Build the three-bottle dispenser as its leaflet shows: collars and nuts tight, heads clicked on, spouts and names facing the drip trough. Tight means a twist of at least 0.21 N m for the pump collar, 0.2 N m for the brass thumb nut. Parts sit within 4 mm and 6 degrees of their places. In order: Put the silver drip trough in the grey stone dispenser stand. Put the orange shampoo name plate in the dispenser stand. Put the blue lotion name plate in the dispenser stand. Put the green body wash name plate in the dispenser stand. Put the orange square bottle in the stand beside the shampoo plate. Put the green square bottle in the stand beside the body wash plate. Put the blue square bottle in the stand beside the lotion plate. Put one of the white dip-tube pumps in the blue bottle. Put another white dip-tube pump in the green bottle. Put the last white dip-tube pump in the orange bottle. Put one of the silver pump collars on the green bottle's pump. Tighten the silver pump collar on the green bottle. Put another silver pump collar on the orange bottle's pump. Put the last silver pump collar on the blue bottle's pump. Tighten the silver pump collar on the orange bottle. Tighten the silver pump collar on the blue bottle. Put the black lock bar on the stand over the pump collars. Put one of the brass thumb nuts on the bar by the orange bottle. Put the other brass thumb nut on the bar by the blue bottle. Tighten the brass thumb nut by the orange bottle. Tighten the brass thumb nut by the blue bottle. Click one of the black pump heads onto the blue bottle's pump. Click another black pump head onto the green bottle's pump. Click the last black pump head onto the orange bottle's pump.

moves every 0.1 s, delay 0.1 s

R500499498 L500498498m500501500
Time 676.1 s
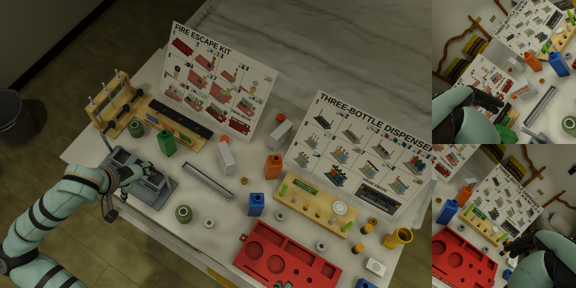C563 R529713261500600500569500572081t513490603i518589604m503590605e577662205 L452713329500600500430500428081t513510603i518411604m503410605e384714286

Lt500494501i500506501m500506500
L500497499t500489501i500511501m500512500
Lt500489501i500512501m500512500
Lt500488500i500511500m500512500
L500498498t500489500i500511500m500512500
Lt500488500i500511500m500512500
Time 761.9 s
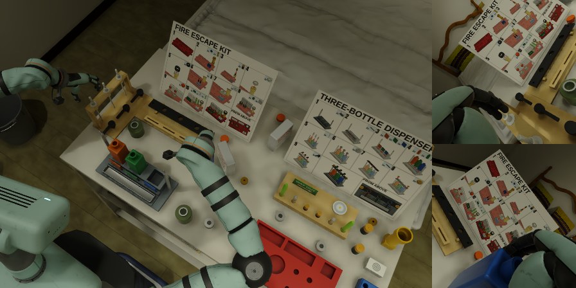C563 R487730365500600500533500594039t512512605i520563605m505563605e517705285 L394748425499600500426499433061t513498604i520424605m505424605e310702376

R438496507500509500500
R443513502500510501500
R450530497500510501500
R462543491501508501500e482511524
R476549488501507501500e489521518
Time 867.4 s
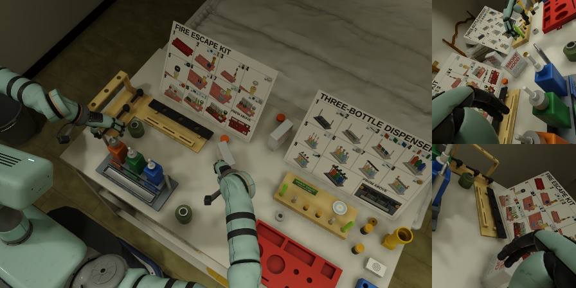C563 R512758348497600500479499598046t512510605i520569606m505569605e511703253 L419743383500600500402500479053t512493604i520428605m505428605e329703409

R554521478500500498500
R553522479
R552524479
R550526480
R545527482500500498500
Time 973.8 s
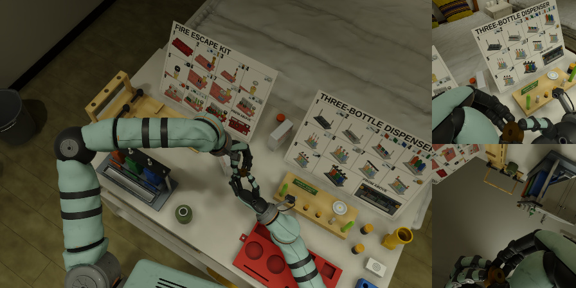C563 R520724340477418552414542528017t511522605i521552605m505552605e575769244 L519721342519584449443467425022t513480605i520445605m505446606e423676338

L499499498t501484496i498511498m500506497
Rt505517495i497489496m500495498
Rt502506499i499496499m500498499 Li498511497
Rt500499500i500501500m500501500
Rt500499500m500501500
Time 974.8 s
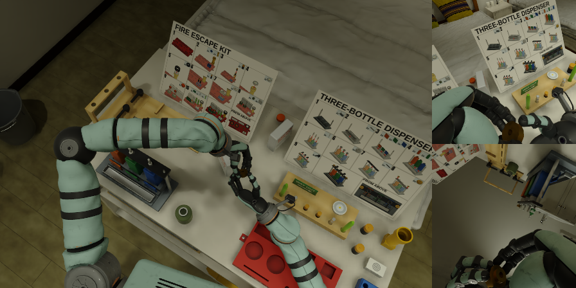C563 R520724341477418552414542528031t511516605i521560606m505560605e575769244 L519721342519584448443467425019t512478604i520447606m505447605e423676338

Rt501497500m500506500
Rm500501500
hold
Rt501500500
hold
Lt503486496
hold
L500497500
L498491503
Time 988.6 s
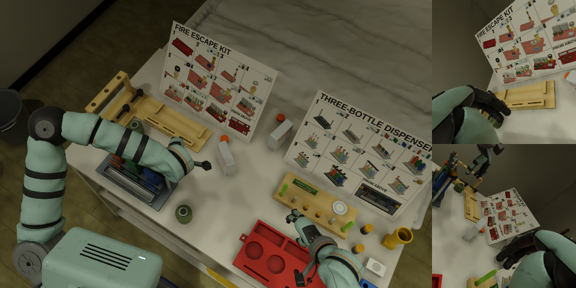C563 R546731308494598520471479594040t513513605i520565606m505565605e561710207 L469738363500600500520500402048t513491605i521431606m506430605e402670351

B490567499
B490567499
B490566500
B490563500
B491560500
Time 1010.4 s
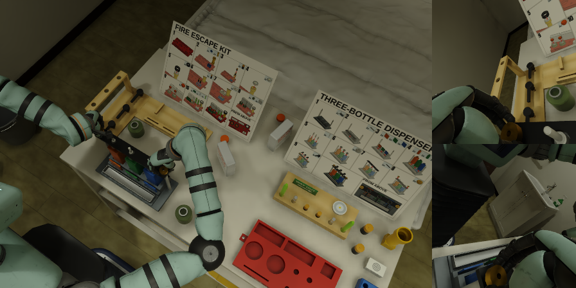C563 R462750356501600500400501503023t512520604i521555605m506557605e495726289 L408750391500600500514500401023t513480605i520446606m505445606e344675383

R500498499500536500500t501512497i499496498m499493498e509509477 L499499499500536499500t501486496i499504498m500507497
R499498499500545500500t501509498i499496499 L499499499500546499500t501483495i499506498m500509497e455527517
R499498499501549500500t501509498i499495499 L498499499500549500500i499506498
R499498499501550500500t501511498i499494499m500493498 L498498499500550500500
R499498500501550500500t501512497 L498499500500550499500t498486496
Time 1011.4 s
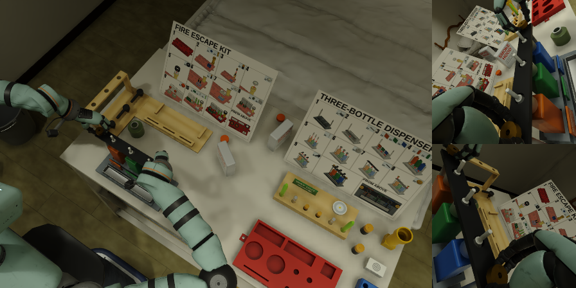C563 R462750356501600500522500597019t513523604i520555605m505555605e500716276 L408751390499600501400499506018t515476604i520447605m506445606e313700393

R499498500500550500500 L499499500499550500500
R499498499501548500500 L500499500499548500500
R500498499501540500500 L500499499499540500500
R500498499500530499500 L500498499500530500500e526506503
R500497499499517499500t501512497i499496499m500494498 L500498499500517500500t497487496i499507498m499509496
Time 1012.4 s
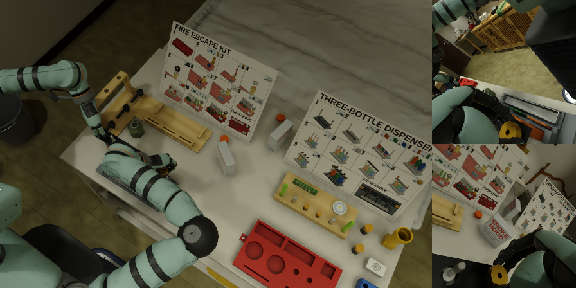C563 R461750356501600500592499539020t512523604i521555605m506556605e491698293 L407751390500600500447500585018t514477604i520447605m505445605e327708396

Lt496486496i499506498
hold
hold
Rt501508498i499497499m500495498 Lt497488497i499505499m500507498
Rt500503499i500499499m500498499 L501498499500499500500t499495499i500502500m500503499
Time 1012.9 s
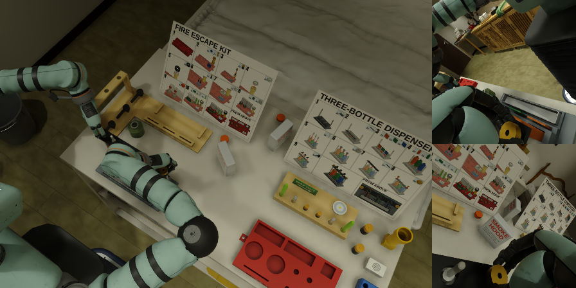C563 R462750356501600500592499539020t512522604i520555605m505555606e491698293 L407751390500600500447500585018t513477604i520447605m505445605e326708396

R500498499500499501500t500499500i500501500m500501500 Lt501500500i500499500m500499500
R500498499500496500500t500499500i500501500m500501500 L501498499500496501500t500501500i500499500
R500498498500487500500t500498500i500502500m500502500 L501499499500487501500t500502500i500498500m500498500
R500499498500477500500t500498500i500503500m500502500 L500499499500476500500t499502500i500498500m500498500
R500499499500465500500t500496500i500505500m500505500 L500498499500464500500t499504500i500495500m500496500
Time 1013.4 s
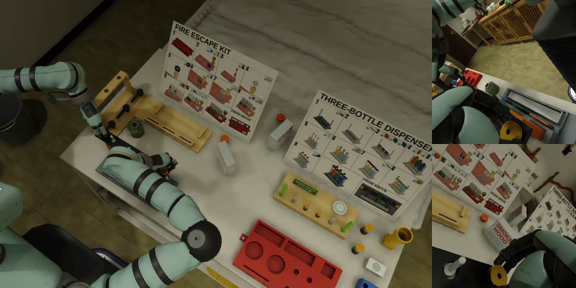C563 R462750356500600500585500552024t512520604i520556605m505557606e492700291 L408751390500600500435500576023t514479605i521445605m505443605e325708396

R499499499500455501500 L500498499500455500500t499504500i499493500m500496500
R500499498500451501500 L500498499500451499500
R500499498501450500500 L500498499500451499500i499497500e485475492
R500499499501450500500t501500500i500501500 L499498499500451499500
R500499499500450501500e503524485 L499498499500451500500
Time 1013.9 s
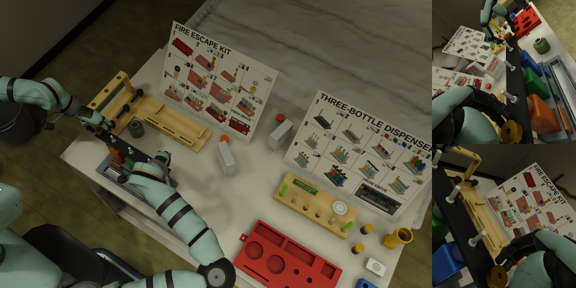C563 R461750356501600499505501600032t512517604i520561605m505562606e501719272 L408751391499600500401499489033t513483605i520438605m505439605e312696391

R500499500500451501500 L500498499500451500500
R500499500500451501500m500500499 L501498500501450500500
R500499499500450501500 L501498500501450500500
R500498499500450500500 L500498500501450500500
R499498499500450500500 L499498500501450500500
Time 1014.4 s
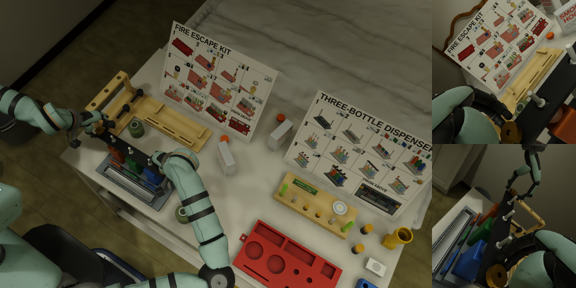C563 R462750356501600500428501570032t513517604i520562605m505561605e501726273 L408751391500600498443499418033t513483605i520438605m505439605e322688390

R498498499500452500500 L499498500501451501500e551473484
R498499500500460500500 L499498499501459501500
R499499499500470499500 L499497499502470501500
R499498499500484499500 L499497499501484501500
R498498499499495499500 L499497499501495501500
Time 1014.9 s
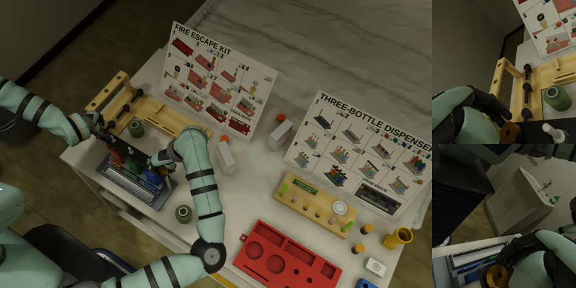C563 R462750356500600501400500502032t513517604i520562605m505562605e495726289 L408750391501600500514499401033t513483605i520438605m505439605e345675382

hold
hold
R499498500t500503500i500498500m500498500 Lt499496500i500503500m500503500
Rt500505500i500496500m500496500 L499500500t499494500i500505500m500505500
Lt500494500m500505500
Rt500504500i500496500m500496500 Lt500499500i500505500m500506500
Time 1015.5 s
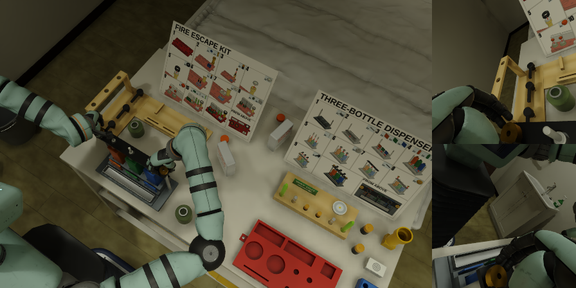C563 R462750356500600500400500501029t513519604i520560605m505560605e495726290 L408751391500600500515500401028t513481605i520440605m505441606e345674382

Rt500504500i500496500m500496500 Li500505500m500506500
R499499500500502500500t500499500i500496500m500496500 L499498499500502500500i500505500m500503500
R499499500500512500500i500496500m500501500 L499499499499511500500i500505500m500500499
R499499499500524500500t500504499i499499500m500499500 L499499499499523500500t500496499i500501499m500503498
R500499498500536500500t500511498i499497499m500497499e509509476 L499498498500536500500t501490498i500503499m500506498
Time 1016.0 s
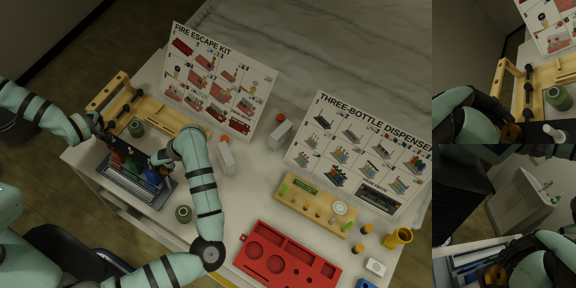C563 R462750356500600500400500510023t513520605i520555605m505556605e496726288 L408751391500600500507500400023t513481605i520446606m505445606e343676383

R500498499501545500500t501517496i499495498m500494498 L499498498500546500500t501485496i499506498m500509497
R499498499501549500500t503515496i499494498m500494498 L498499499500549499500t500484496i499507498m500509497
R498498499501550500500t503515496i499492498m500493497 L498499499500550499500m500510497
R498498500501549500500 L498498499500550499500
R499498500500549500500 L498499500500550499500
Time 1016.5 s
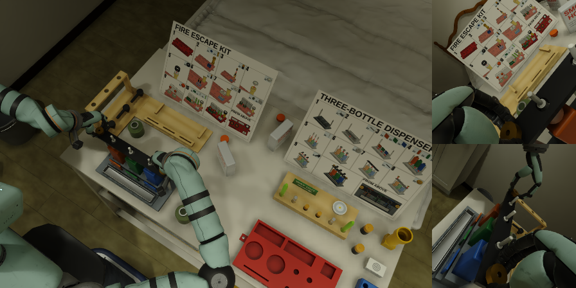C563 R462750356501600500441501581019t512523604i520555605m505555605e501726273 L408751390499600500431499428019t514477604i520447605m505446606e321689391

R499498499500550500500 L498499500499550500500m499510496
R498498500501550500500e497486514 L498499500499550500500
R498498500501550500500 L499499500499550499500
R498498500500550500500 L499499500499550499500
R498498500500550499500 L499499500499550499500
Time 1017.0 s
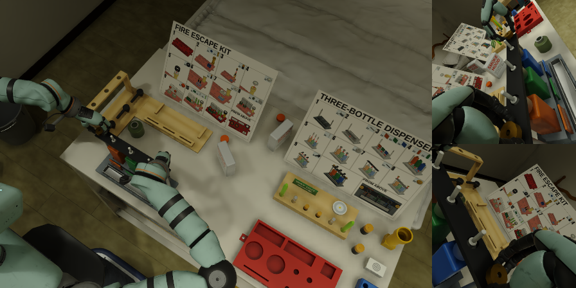C563 R462750356499600500540500591019t512523604i520555605m505555605e499713279 L408751390499600501403499524018t515477605i520447605m505446606e314702394

R499498500500548499500 L499499500499549500500t497486496i499507498e531517508
R499498500499540499500t505515496 L499499500499541500500
R499497500499530498500 L499499499500530500500
R499497500499517498500 L499499499500517500500
hold
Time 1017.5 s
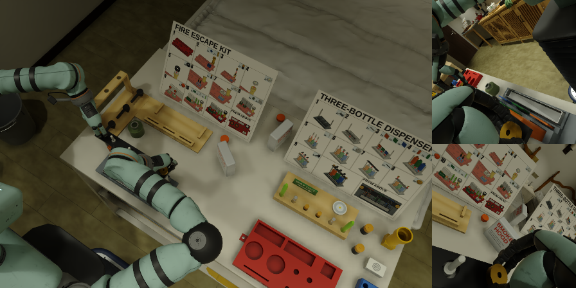C563 R462750356500600501590500543019t512523604i520555605m505555605e492699291 L408751390500600500442500582018t514477605i520447605m505446606e325708396

Lt497489497i499505499m500508497
Lt496490497
Rt504512497i499495499m500495499 Lt497493498i499503499m500505498
Rt501504499i500498499m500498499 Lt499497499i500501499m500502499
R500498500500499500500t500499500i500501500m500501500 L500499500500499500500t501500500i500499500m500499500
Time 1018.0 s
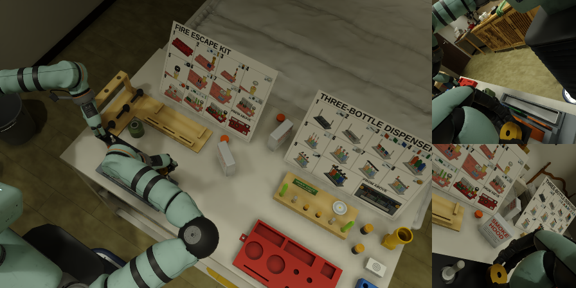C563 R462750356500600500592500539019t512523604i520555605m505555605e491698293 L408751390500600500447500585019t513478605i520448605m505446606e327708396

Rt500499500i500501500 Lt501501500i500499500m500499500
R499498500499497500500t500499500i500502500m500502500 L500499500500497500500t500501500i500498500m500498500
R499498500499487500500t500498500i500503500m500503500 L500499500500487500500t500502500i500498500m500498500
R500499499500476500500t500495500i500505500m500505500 L499498499500476500500t499505500i500493500m500493500
R500499498500464500500t501495500m500505500 L499498499500464500500t499504500i500493500m500493499
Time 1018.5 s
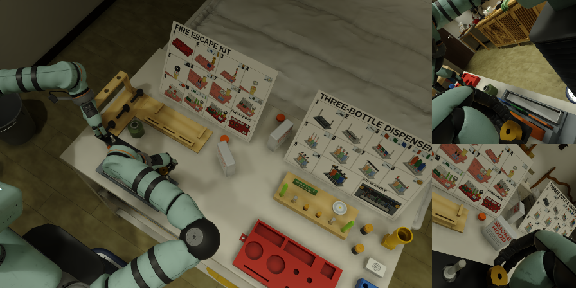C563 R461750356500600500586500552026t512520605i520558605m505558605e494703289 L408751390500600500434500576025t514480605i521444605m505443606e322707396

R499499498500455500500t501497500m500503500 L500498499500455500500i499493500m500495499e475482493
R500499498500451500500t501500500 L500498498500452500500i500498500m500499500
R500499498500450500500 L500497498501451499500t499500500
R501499499501450500500 L500498499501451499500
R500499500500450501500e504525484 L500498499500451499500i500501500
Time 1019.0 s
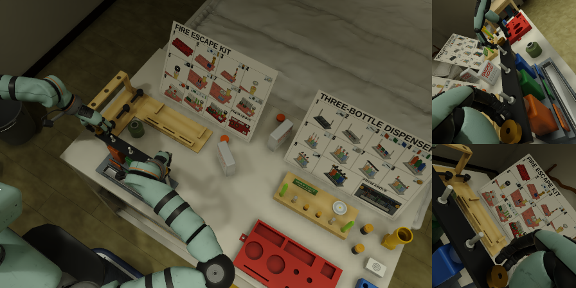C563 R461750356501600499524501597032t513517605i520561605m505562605e501716275 L408751390499600500400499508034t513484605i520437605m505437606e312697392

R500499500500451501500 L500499500500450499500
R500499500500451501500 L500499500500450500500
R500499499500450501500 L500498500501450500500
R499498499500450500500 L500497500501450500500
R499499499500451500500 L500498499501450501500e549473489
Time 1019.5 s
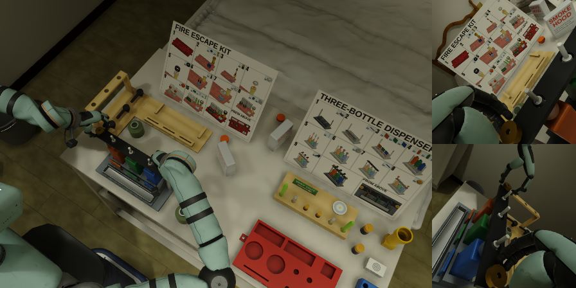C563 R462750356500600500428501569032t513517605i520561605m505562605e500727276 L408751391500600498443499418033t513483605i520438605m505438606e326684389

R499499499500452500500 L499498499501452501500
R499498499500460500500 L499497500502460501500
R499498500500470499500 L499497500501470501500
R498498499499483499500 L499498499501483501500
R498498499
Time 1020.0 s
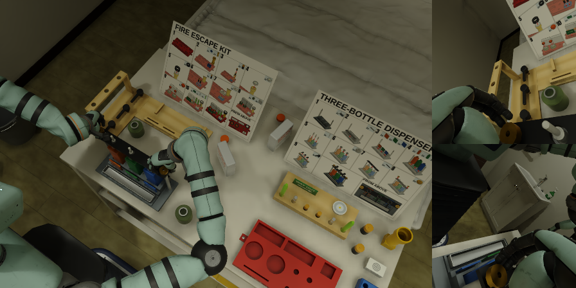C563 R462750356499600501400499506032t513517605i520561605m505562605e495727288 L408751391501600499510499401033t513483605i520438605m505438606e343675382

hold
hold
Rt500506500i500495500m500496500 Lt500495500i500505500m501506500
hold
Ri500495500m500496500 Lt500495500i500505500m500506500
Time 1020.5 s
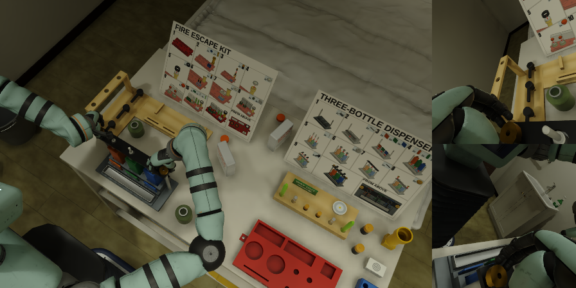C563 R462750356500600500400500502028t513519605i520559605m505560605e495726289 L408751391500600500515500401029t513481605i520441605m505440606e345674381

Rt500505500i500495500m500496500 Lt500499500i500506500m500506500
Rt500500499i500495500m500496500 Li500505500m500506500
R499499499501502499500t500501500i499499500m500500501 L498498500500502500500i500506500m500501499
R499499499501512499500t501507498i499497499m500498499 L499498499500512500500t500496499i499502499m500503498
R499499499500523500500t501514497i499495498m500496498 L499499498500524500500t501489498i499503499m500505498
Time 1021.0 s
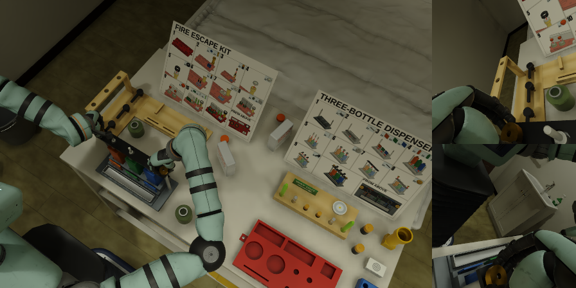C563 R462750356501600500400501510022t512522605i520556606m505557606e496726288 L408751391500600500507500400022t513481605i521447606m506445606e343675383

R499498500500536500500t502517495i499493497m500494497 L499499498500536500500t501487497i499504498m500507498
R499498500500546500500t502515496e510505471 L499499499500545500500t500488497i499505498
R499498499501549500500i498492498 L498498499499549500500t499488497i499506498m499508497
R499498499501549500500m499494498 L498499500499550500500t499487496m499509496
R499498500501549500500t503515495 L498499500500550499500t499486496i499506498
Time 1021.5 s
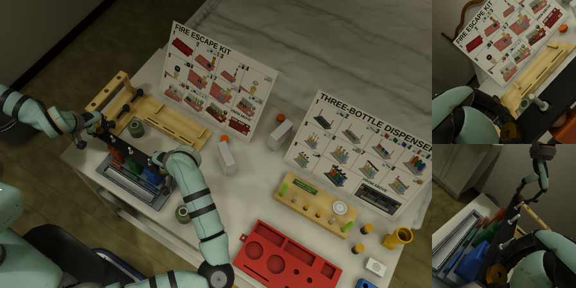C563 R462750356501600499434501575019t512524604i520556605m506556604e500727275 L408751390499600499438499422019t514477604i520447605m505446606e326685389

R499498500501549501500t503515496 L497499500500550499500
R499498500501550501500i499491498m500495499 L498499500499550499500t498487496
R499498500500550500500 L498499501499550499500
R499498500500550500500 L498499501500550499500
R499499500501550500500 L499499501500550500500
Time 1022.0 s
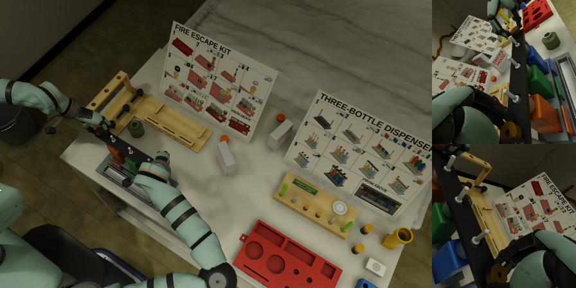C563 R462750356500600499522501597019t512524604i521555606m505555605e501717272 L408751390499600501400499506018t515477604i520447605m505446605e312697392

R499499500500550500500 L499499501499549500500t496488496i499507498
R499498501499549500500 L499499500498548500500e530517508
R499498501500541499500 L500498500499541500500
R499498500500530498500 L500498500500530500500
R500498499499516499500t505515495m500495498 L500498499500516500500
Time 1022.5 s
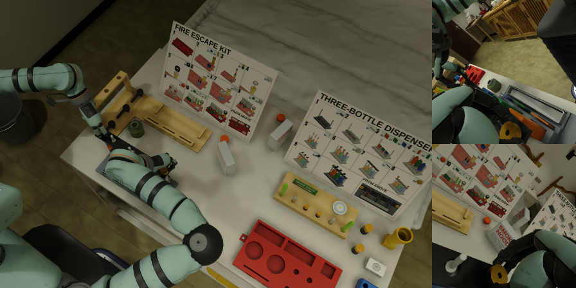C563 R462750356501600501590499543019t510524604i521555606m505555605e492699292 L408751390500600500442500582018t514477604i520447605m505445606e325707396

R500498499499506500500 L500498499500506500500
hold
Lt496487496
hold
hold
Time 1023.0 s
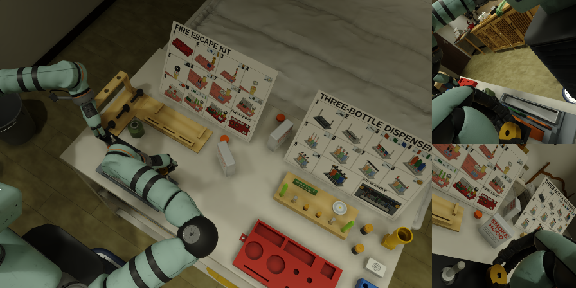C563 R462750356501600500592499538019t511524604i521555606m505555605e490697293 L407751390500600500447500585018t514477604i520447605m505445606e326707396

Rt505513497i498493498m500496499 L500499499
hold
hold
Rm500496498
Lt496488497i499505499
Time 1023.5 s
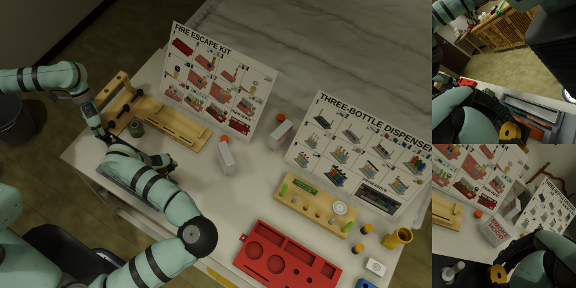C563 R462750356501600500592499538019t512523605i520555606m505555605e490697293 L407751390500600500447500585018t513477604i520448605m505445605e326708396

Rt502506498i499497499m500498499 Lt498494499i500502500m500504499
R499499500500499500500t499500500i500501500m500500501 L501498500t501500500i500499500m500500501
Rt500499500m500501500 L501498500500499501500t500501500m500499500
R500498500500499500500t500498500i500502500m500502500 L500499500500498501500t500501500i500498500m500498500
R500498499500492500500t501498500i500502500m500503500 L500499500500491500500t499502500i500498500m500498499
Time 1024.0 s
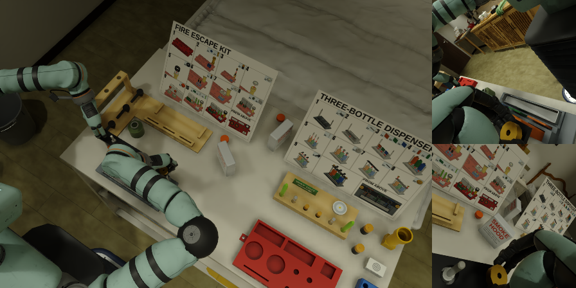C563 R462750356501600500592499539022t511521605i520556606m505556605e491697293 L408751390500600500446500584022t514479604i520446605m505444606e327707396

R499499499500481500500t501497500i500503500m500504500 L500499499500481500500t499503500i500497500m500497500
R499499499500468500500t501495500i500505500m500505500 L500498499500469500500t499504500i499494500m500494499
R500499498500458500500t501497500 L500498499500457500500i499493500m500496500
R500499498500452500500 L500498499500452499500i499495500e476481492
R500499498500450500500 L500497498500451499500i500498500
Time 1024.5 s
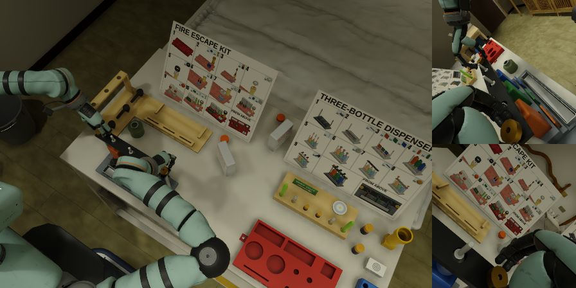C563 R461750356501600499558500582032t513517605i520562606m505562605e497708283 L408751391499600500409499542032t513483604i520438605m505438605e317704394

R500499498500450501500 L499497498500451499500i500501500
R500499499500450501500 L500498499500451499500
R501499500501450501500i500499500 L500499500500450499500
R500499500500451501500e499522502 L500499500500450500500
R500499500500451501500 L500498500500450500500
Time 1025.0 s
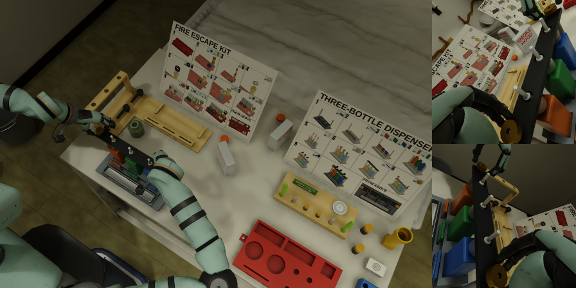C563 R462750356501600499457501590033t513517605i520562606m505562605e501723271 L408751391499600499418499443033t513483604i520439605m505438606e317690390

R500498499500451501500 L500498500501450500500
R499498499500450500500 L500498499501450500500e549474490
R498498499500450500500 L500497499501450501500
R498499499500456500500 L499497500502456501500
R499498500500466500500 L499497500502465501500
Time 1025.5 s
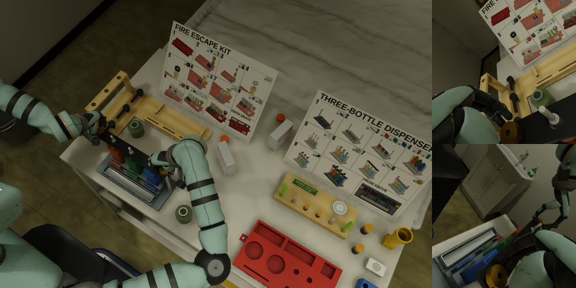C563 R462750356500600500404500528032t513517605i520561606m505562605e498727282 L408751391501600499488499401033t513483604i520439605m505438606e335679386

R498498500500479499500 L499497499501478501500
R498498499499491499500 L499497499501491501500
R499498499499498499500
R499498499
Rt500501500i500498500 L499499499i500501500m500501500
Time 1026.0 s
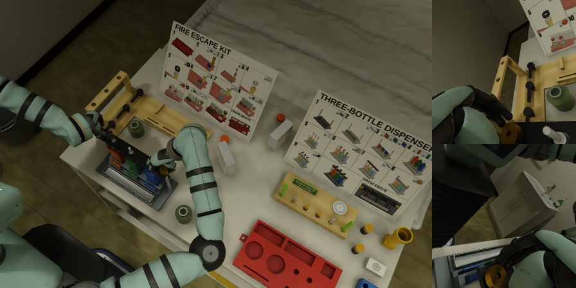C563 R462750356500600500400500502032t513517605i520561606m505562605e495725289 L408750391500600500515500401033t513483604i520439605m505438606e346673381

Rt500506500i500494500m500495500 Lt500495500i500505500m500506499
Ri500493500
Rt500505500i500493500m500495500 Li500505500m500506500
Rt500505500i500493500m500495500 Lt500501500i500505500m500505500
Rt500500499i500498499m500495500 Li500505500m500504500
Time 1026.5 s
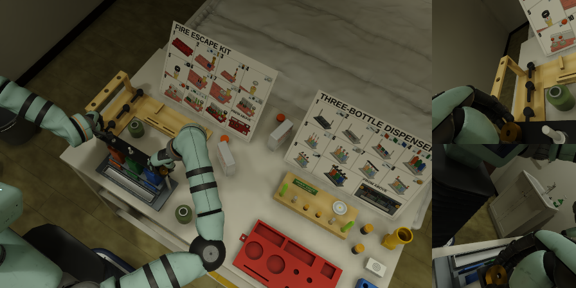C563 R462750356500600500400500502022t513522605i520555606m505557605e495725289 L408751391500600500515500401024t513480605i520445605m505444606e346673381

Rm500495500 Li500505500m501500500
R499499499500507500500t500506498i499494498m500499499 L499499499499507500500t500496499i500501499m500502499
R499499499500519500500t501512497i499492498m500497498 L499499499499519500500t500491498i499503498m500504498
R500499499500532500500t501516496i498490498m500495497 L499499498500532500500t501487498i499505498m500506498
R500499499501543500500t502516496m500493497 L499499498500542500500t500490498m500505498
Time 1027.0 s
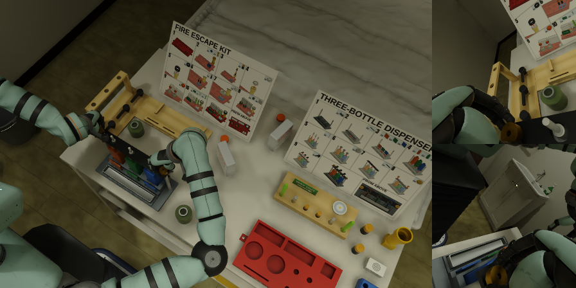C563 R462750356500600499404501529019t512523604i521553606m505555605e498726283 L408751391499600500487500401021t513479604i520446605m505446605e338677385

R499498500501548499500 L499499499500548500500t500489498i499507498m500506498
R500499500500549500500i498490497 L499499499500550499500t500489497i499508498
R500499500501550500500e506490479 L499499499499550499500t500487496m500507497
R500499499501550500500 L499499499499550500500
R500499499501550500500 L499499499500550500500t500488497i499509497
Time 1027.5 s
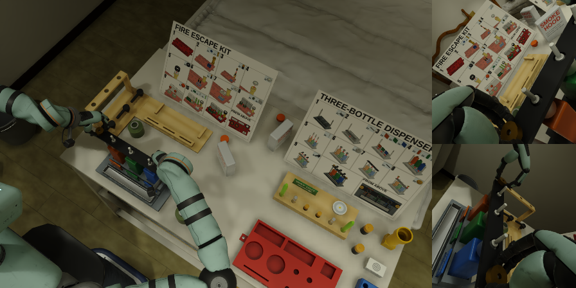C563 R461750356501600499468501595019t513523604i520553606m505555605e502721270 L408751390498600500412499452020t513478604i520446605m506446605e316691391

R500499499501550500500 L499499499500550499500m499508497
R500499499501550500500 L499499499499549499500
R500499499500550500500 L499499500499549500500
R499498499500550500500 L499499500499550500500
R499499499500550500500 L499499499499550500500e529520509
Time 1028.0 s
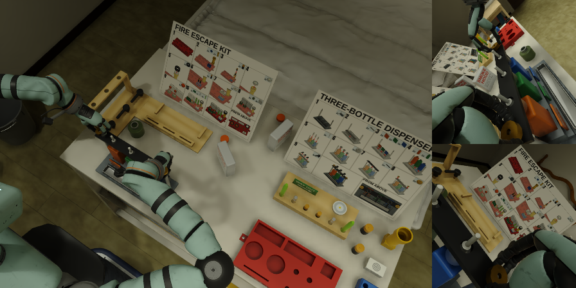C563 R462751356500600499551500586019t513523604i520553606m505555605e500712277 L408751390499600501406499535019t514477604i521446605m505446605e314700393

R499499499500544499500 L499499499499544500500
R499498499500535499500 L499499499499535500500
R499498499500522500500 L499499499499522500500
R499498499500509500500 L500499499500509501500
L500499498500502501500
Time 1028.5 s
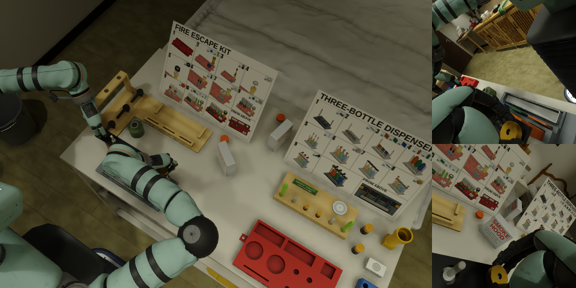C563 R462750356500600500592500538018t512523604i520553606m505555605e490696293 L408751390500600500446500584019t514477604i521446605m505446605e327707396

hold
L499499499t499490497i498507498m501506498
Lt498492498i498506498m501504498
Rt502511497i499493498m500495498 Lt499494499i499504499m500503499
Rt500503500i500498500m500499500 Lt500498500i500501500m499501500
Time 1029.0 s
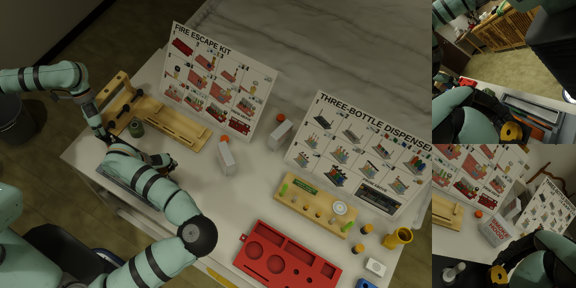C563 R462750356500600500592500538019t512523604i520553606m505555605e490696293 L408751390500600500446500584020t513478604i520446605m505446605e327708396

R499498499500499500500t500499500i500501500m500501500 Lt501500500i501500500m499500500
Rt500499500i500501500m500501500 L499499499500499500500t501501500i501499500m500499500
R499499499500496500500t500498500i499502500m500502500 L499499499500496500500t501502500i500498500m500498500
R500499499500486500500t500498500i499502500m500502500 L499499499500486500500t500502500i500497500m500498500
R500499498500475500500t500494500i500508499m500506500e516527483 L500499499500475500500t500504500i500495500m500494500e483492497
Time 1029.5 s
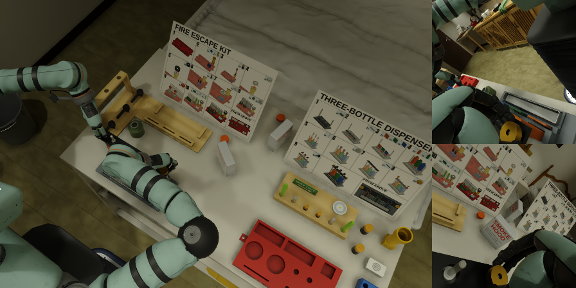C563 R461750356500600500590500544023t512521604i520555606m506557605e491697292 L408751390500600500441500581024t513480604i521444605m505444605e326707396

R499499498500463500500i500507499m500504500 L500498499501463500500t500502500i500495500
R500499498500454500500t500497500i500505499 L500497499501454500500m501496500
R500498498500451500500t501500500 L500497499500451499500i499498500
R500498499501451501500 L500498499500451499500t499500500
R500499500501450501500 L500498499500451499500
